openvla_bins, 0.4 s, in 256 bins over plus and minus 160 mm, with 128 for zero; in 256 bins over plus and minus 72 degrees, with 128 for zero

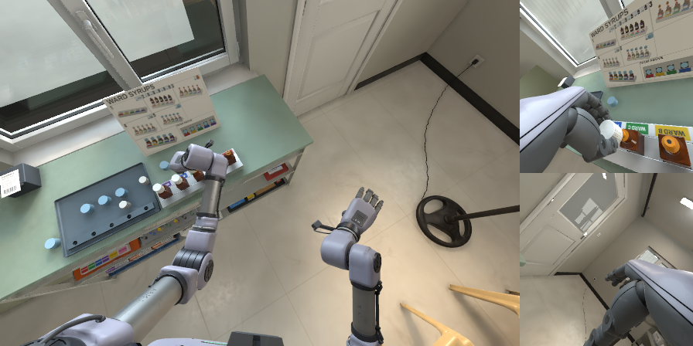R 325 111 677, 42 0 91, 49 -84 -23, 96, tips 15 -12 123, 26 105 124, 5 106 125, -16 106 122, -40 102 103. L -283 -25 808, 0 36 93, 93 34 -13, 26, tips 15 -27 124, 22 -68 125, 5 -68 125, -12 -43 56, -28 -40 51. Base. Camera 916, 0 -36 -93

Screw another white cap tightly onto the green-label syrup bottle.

128 128 128 128 128 128 255 128 128 128 128 128 128 128 128 128 128 128 128 128 128 128 128 129 144 128 128 128 31 128 128 128 128 128 128 128 128 128 128 128 128 128 128 128 128 128 128
